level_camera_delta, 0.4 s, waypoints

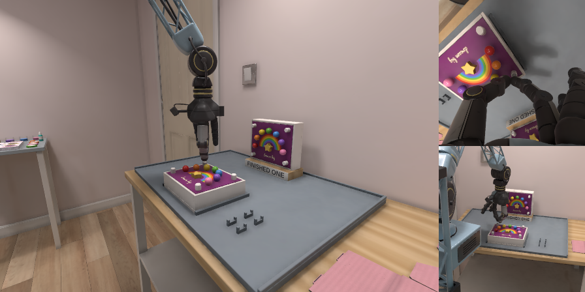R -49 169 663, 1 100 5, 3 -5 100, 0, tips 0 -14 176, 30 114 165, 0 6 178, -30 114 165. Camera 280, 0 22 98, 100 1 0

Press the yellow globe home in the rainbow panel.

R508501462500500500500t500503499i500501499m500497499r500501500
